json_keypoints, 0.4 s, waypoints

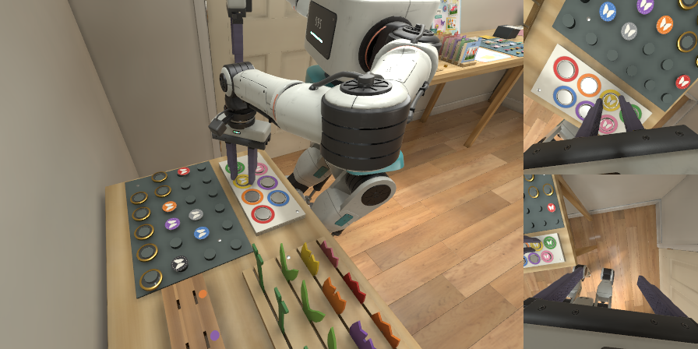R 348 -134 1030, 0 0 -100, 0 -100 0, 128. L 366 204 832, 0 0 -100, 88 -47 0, 39. Base. Camera 398 703 1285, -12 -74 -67, -99 14 2
{"right": {"points": [347.9, -134.6, 1150.2, 348.0, -60.4, 1030.4, 347.9, -208.4, 1030.0]}, "left": {"points": [366.3, 204.0, 952.4, 392.0, 190.0, 832.3, 340.1, 217.7, 832.4]}, "base": [0.0, 0.0, 0.000]}

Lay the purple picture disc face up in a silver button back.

{"left": {"points": [382.4, 214.9, 972.0, 410.8, 199.5, 852.0, 353.6, 230.0, 852.0]}, "base": [-0.2, 0.0, 0.000]}
